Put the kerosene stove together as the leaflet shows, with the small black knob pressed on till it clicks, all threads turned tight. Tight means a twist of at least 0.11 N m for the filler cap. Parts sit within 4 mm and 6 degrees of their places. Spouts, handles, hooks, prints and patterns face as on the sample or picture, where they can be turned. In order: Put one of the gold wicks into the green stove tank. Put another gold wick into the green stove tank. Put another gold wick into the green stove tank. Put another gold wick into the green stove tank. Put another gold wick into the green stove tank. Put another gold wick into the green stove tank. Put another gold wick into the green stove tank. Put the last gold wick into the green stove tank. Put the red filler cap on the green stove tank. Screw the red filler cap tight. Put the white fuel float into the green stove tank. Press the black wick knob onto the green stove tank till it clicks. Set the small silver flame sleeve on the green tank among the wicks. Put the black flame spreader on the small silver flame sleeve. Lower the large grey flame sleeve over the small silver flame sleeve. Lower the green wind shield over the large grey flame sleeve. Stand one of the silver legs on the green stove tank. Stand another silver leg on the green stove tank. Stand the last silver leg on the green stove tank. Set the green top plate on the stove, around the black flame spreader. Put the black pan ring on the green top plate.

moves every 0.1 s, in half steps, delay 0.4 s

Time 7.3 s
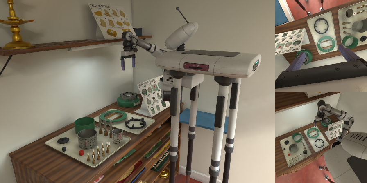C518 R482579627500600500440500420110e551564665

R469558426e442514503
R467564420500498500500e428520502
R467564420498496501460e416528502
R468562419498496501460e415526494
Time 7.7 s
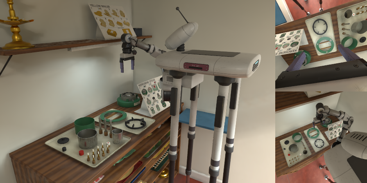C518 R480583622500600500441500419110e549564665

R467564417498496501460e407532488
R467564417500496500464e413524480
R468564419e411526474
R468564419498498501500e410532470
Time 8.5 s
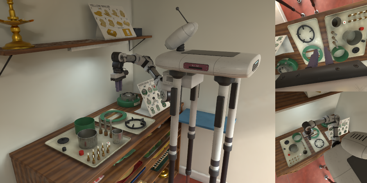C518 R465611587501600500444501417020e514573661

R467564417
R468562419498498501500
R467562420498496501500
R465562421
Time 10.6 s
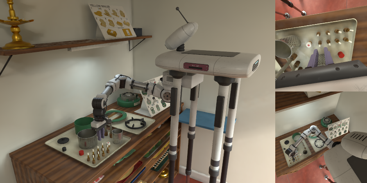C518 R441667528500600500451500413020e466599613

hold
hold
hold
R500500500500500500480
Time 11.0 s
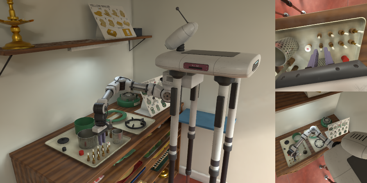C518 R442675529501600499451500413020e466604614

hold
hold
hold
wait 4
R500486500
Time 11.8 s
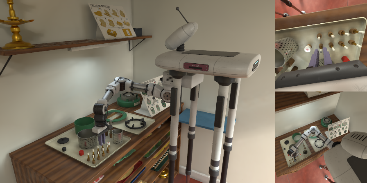C518 R442676529501600499451500413008e466604614

R500464500
R499442511500504500500
R501424531500510500500
R502418554500514500500
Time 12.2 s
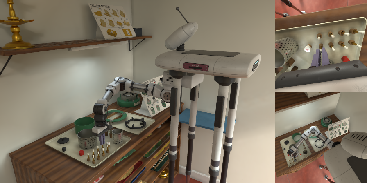C518 R442676529501600499451500413006e466604614

R504422571500516500500
R506432585502516499500
R507440593502516499500
R507444595502514499500
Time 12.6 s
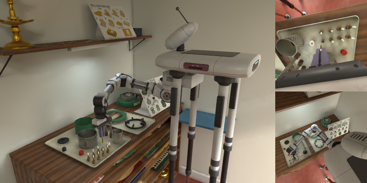C518 R442662533500600499447499415006e468598617

R508450597500514500500
R511456600500516500500
R510460603502516499500
R510464606502516499500
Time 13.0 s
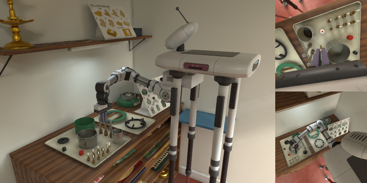C518 R443647552500600499437499422006e477590633

R512468604502516499500
R514474607502516499500
R514478607500514500500
R516484609500516500500
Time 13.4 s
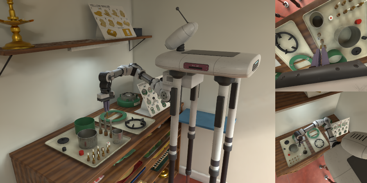C518 R446638574500600499429499430006e490586649

R517488610502516499500
R518492609502516499500
R518494609500516500500
R518496609500516500500
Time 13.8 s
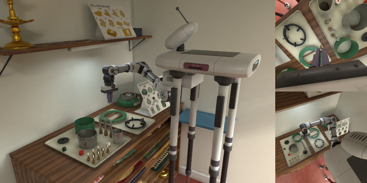C518 R449632597500600499421499438006e506585662

R518500609502516499500
R521504609502514499500
R521504609502514499500
R521504609500516500500
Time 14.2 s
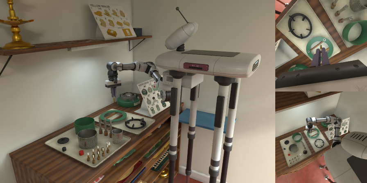C518 R454630621500600499414499448006e523588672

R521506609501516502500
R523508608503516500500e552508508
R521508609502514499500e551480498
R521506609500514500500e543474494
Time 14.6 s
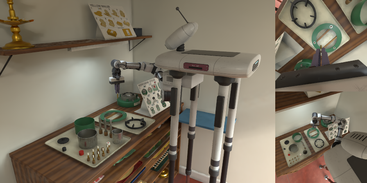C518 R458631645500600499409500458006e538591677

R521504609501516502500e534496499
R521504609503516500500
R521504609502514499500
R521502609500514500500
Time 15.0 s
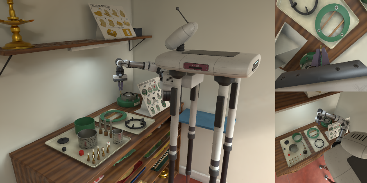C518 R464633668500600499405500469006e550592678

R521502609500516500500
R521502609503516500500
R518502609503514500500
R518504609502514499500
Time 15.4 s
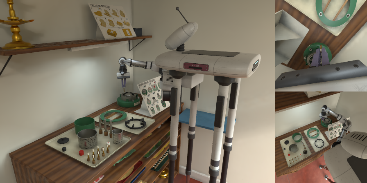C518 R469633692500600499402500480006e555592678

R518506609502514499500
R517514605503516500500
R514528594501516502500
R510536571503512500500
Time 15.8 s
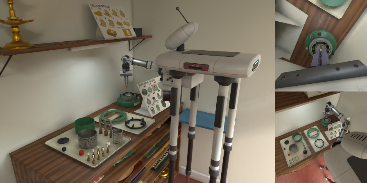C518 R474634716500600499400500492006e554594679

R505542539503508500500
R499532514
R498514504
hold
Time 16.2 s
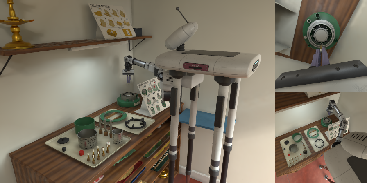C518 R478638737500600499400500503006e545596679

hold
R499500498
hold
R499500498
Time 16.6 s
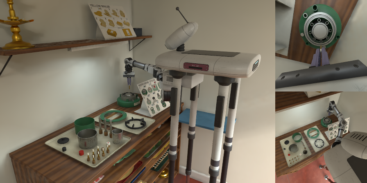C518 R478644741500600500400500506006e542599679

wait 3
R499524496498500501500
R499546493497500503500
R499552496497500503500
R502546499
R500536500
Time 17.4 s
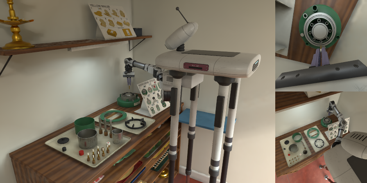C518 R478644740500600500400500506006e543599679

R500528500
R500530500
R500538500
R499544498
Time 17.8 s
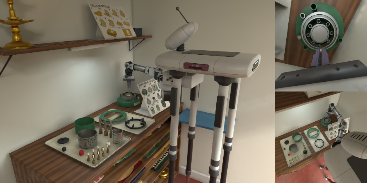C518 R478654739498600498400498506006e545605681

R499540498
R500526500
hold
R500508500
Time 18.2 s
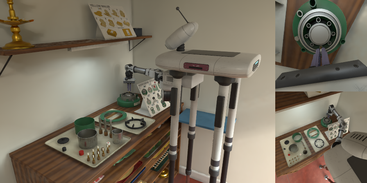C518 R478660739498600499400498506006e546608681

R500504500
hold
hold
R500504500500500500514
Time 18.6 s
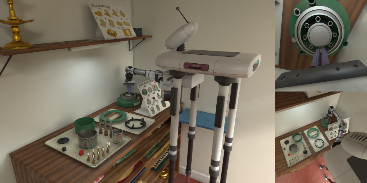C518 R478664739498600499400498506006e546610681

hold
hold
R500502500
hold
hold
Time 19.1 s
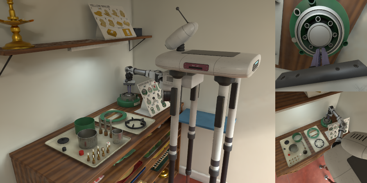C518 R478664739498600499400498506006e546610681

R502488499
R500466497
R497452481500496500500
R494450454500490500500
R493460426500488500500
R492472406500486500500
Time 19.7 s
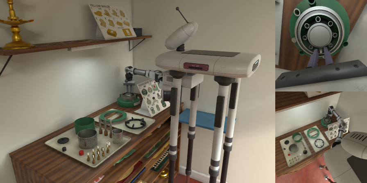C518 R478663739498600498400498506020e547609681

R488484396499484498500
R490492392499486498500
R490498392498486501500
R492500390498486501500
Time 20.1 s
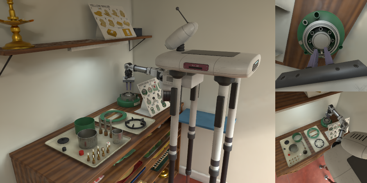C518 R477653730498600499400498500020e552604681

R492502390497486500500
R492502390497484500500
R490502392499484498500
R492502390500486500500
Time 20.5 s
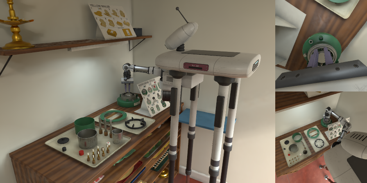C518 R475651707499600499401498489020e560602680

R493504389498486501500
R494504391497484500500
R493504392499484498500
R493504392500486500500
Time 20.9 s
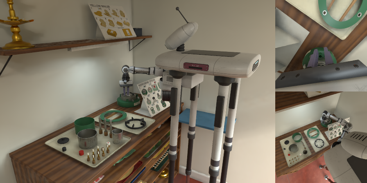C518 R473651684499600499403499478020e562601680

R496504392498486501500
R496504392497484500500
R494504393499484498500
R493502392500486500500
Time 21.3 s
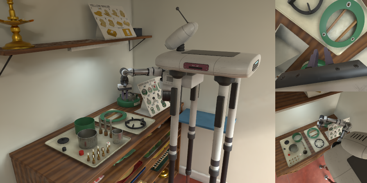C518 R471652660499600499406499467020e558600680

R494502391500486500500
R494504393500486500500
R493504395498486501500
R491504393497486500500
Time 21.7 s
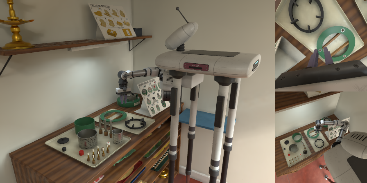C518 R469653637500600499410499456020e548598680

R490504392499486498500
R490506392500486500500
R490506392498486501500
R489504393498486501500
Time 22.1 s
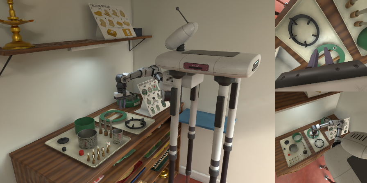C518 R468653613499600499415499447020e532595677

R484504394500486500500
R483506393500488500500
R481506394500488500500
R480506395498488501500
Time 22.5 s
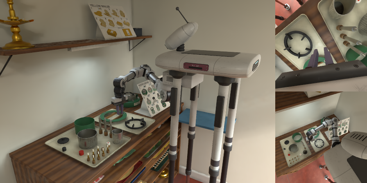C518 R465654590500600499421499438020e511592668

R480508395498488501500
R477510395500488500500
R476514396500488500500
R476518396498488501500
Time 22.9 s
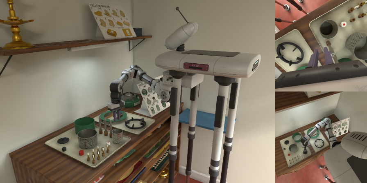C518 R461656567500600500428500431020e490591651

R475524402498490501500
R475534408500490500500
R478544429500490500500
R488554460
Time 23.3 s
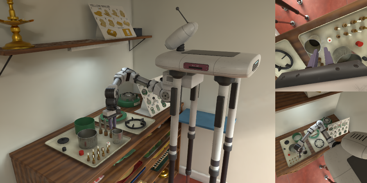C518 R456658544500600500434500425020e475592631

R494554484498498501500
R497546497
R498532501
hold
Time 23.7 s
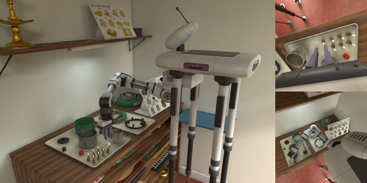C518 R451665524501600500440501420020e467597612

hold
R500500500
hold
hold
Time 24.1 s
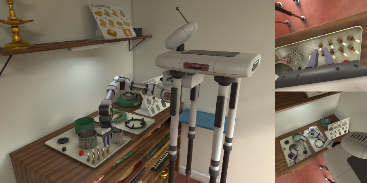C518 R450675522500600500441500419020e465602610

R501500502
R501502502
R501502502500500497500
hold
R500500500500500500500
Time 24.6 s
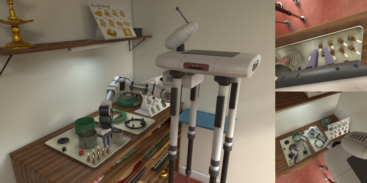C518 R450676522500600500441500419020e465602610

hold
R500500500500500500480
hold
hold
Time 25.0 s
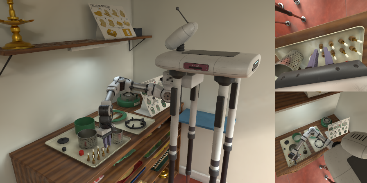C518 R450676523502600500441501419020e465603610

hold
hold
hold
R500496500
R500476500
